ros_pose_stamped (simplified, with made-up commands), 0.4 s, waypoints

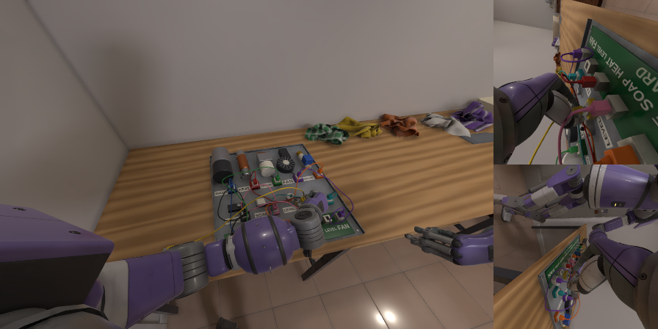R 401 -345 982, 55 53 -64, -69 72 1, 13, tips 15 27 125, 15 67 126, 6 43 74, -10 40 66. L 479 -75 888, 61 40 -69, -60 80 -6, 8, tips 15 -30 124, 15 -64 125, 6 -43 71, -10 -40 65. Base. Head 18 46. Camera 107 25 1414, 66 21 -72, 31 -95 0
right_pose: {position: {x: 0.4013, y: -0.3448, z: 0.9815}, orientation: {x: -0.337, y: 0.842, z: 0.161, w: 0.390}}
right_gripper: {position: 0.0129}
right_thumb: {thumb_x: 0.0148, thumb_y: 0.0273, thumb_z: 0.1245}
right_index: {index_x: 0.0149, index_y: 0.0669, index_z: 0.1256}
right_middle: {middle_x: 0.0064, middle_y: 0.0434, middle_z: 0.0745}
right_ring: {ring_x: -0.0102, ring_y: 0.0403, ring_z: 0.0659}
left_pose: {position: {x: 0.4791, y: -0.0751, z: 0.8885}, orientation: {x: -0.301, y: 0.868, z: 0.096, w: 0.384}}
left_gripper: {position: 0.0085}
left_thumb: {thumb_x: 0.0152, thumb_y: -0.0300, thumb_z: 0.1244}
left_index: {index_x: 0.0154, index_y: -0.0636, index_z: 0.1254}
left_middle: {middle_x: 0.0063, middle_y: -0.0433, middle_z: 0.0707}
left_ring: {ring_x: -0.0098, ring_y: -0.0401, ring_z: 0.0654}
base: {forward: 0.0000, left: 0.0000, turn_left: 0.000}
head: {pan: 0.310, tilt: 0.799}

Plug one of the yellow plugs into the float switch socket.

right_pose: {position: {x: 0.4011, y: -0.3450, z: 0.9810}, orientation: {x: -0.337, y: 0.842, z: 0.161, w: 0.390}}
right_gripper: {position: 0.0132}
right_thumb: {thumb_x: 0.0149, thumb_y: 0.0267, thumb_z: 0.1245}
right_index: {index_x: 0.0148, index_y: 0.0673, index_z: 0.1254}
right_middle: {middle_x: 0.0063, middle_y: 0.0441, middle_z: 0.0738}
right_ring: {ring_x: -0.0102, ring_y: 0.0402, ring_z: 0.0658}
left_pose: {position: {x: 0.4797, y: -0.0766, z: 0.8955}, orientation: {x: -0.282, y: 0.874, z: 0.088, w: 0.386}}
left_gripper: {position: 0.0099}
left_thumb: {thumb_x: 0.0152, thumb_y: -0.0290, thumb_z: 0.1244}
left_index: {index_x: 0.0152, index_y: -0.0647, index_z: 0.1255}
left_middle: {middle_x: 0.0063, middle_y: -0.0430, middle_z: 0.0742}
left_ring: {ring_x: -0.0098, ring_y: -0.0399, ring_z: 0.0653}
base: {forward: 0.0002, left: 0.0002, turn_left: 0.000}
head: {pan: 0.307, tilt: 0.799}
